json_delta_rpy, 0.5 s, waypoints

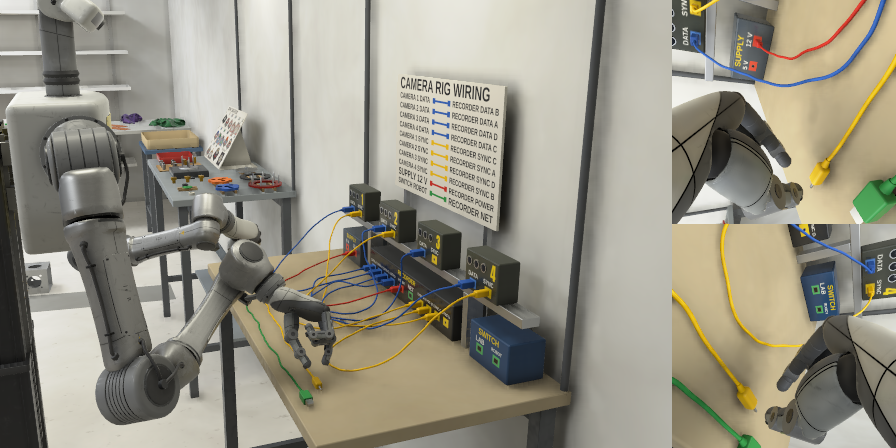R 453 -305 53, -3 -64 -77, 100 -5 1, 10, tips 16 32 134, 17 69 135, 7 47 80, -11 43 71. L 481 387 52, 3 64 -77, -100 5 0, 9, tips 16 -32 134, 17 -69 135, 7 -47 80, -11 -43 71. Base. Camera 57 -1441 652, 35 90 -27, 93 -36 0

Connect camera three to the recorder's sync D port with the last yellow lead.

{"right": {"position": {"x": -1.3, "y": 0.1, "z": -38.0}, "rotation": {"roll": 0.0, "pitch": 0.6, "yaw": 0.5}, "thumb": {"thumb_x": 0.3, "thumb_y": 0.0, "thumb_z": 0.5}, "index": {"index_x": -0.2, "index_y": 0.5, "index_z": 0.1}, "middle": {"middle_x": 0.0, "middle_y": -0.1, "middle_z": 0.0}, "ring": {"ring_x": 0.0, "ring_y": 0.4, "ring_z": -0.7}}, "left": {"position": {"x": -0.3, "y": 0.2, "z": -36.4}, "rotation": {"roll": -0.2, "pitch": 0.3, "yaw": 0.1}, "thumb": {"thumb_x": 0.2, "thumb_y": -0.2, "thumb_z": 0.2}, "index": {"index_x": -0.2, "index_y": -0.5, "index_z": 0.1}, "middle": {"middle_x": 0.0, "middle_y": 0.1, "middle_z": -0.4}, "ring": {"ring_x": 0.0, "ring_y": 0.0, "ring_z": -0.2}}, "base": {"forward": -0.2, "left": 0.0, "turn_left": 0.0}}
